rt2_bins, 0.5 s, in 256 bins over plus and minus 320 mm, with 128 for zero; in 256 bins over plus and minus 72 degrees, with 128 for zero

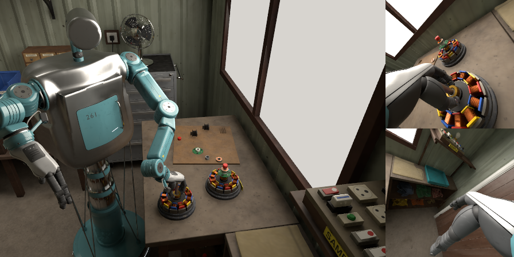R 451 -375 437, 0 0 -100, 100 0 0, 96, tips 15 -12 123, 21 106 124, 4 106 125. L 470 79 78, 0 0 -100, -12 -99 0, 28, tips 16 -27 124, 24 -69 125, 6 -70 125. Base. Camera 1038 -567 960, -51 67 -54, 79 62 2

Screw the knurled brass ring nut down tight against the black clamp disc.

0 128 128 128 128 128 128 0 128 128 128 128 128 128 128 128 128 128 128 128 128 128 23 222 128 127 128 128 129 128 128 129 128 128 128 128
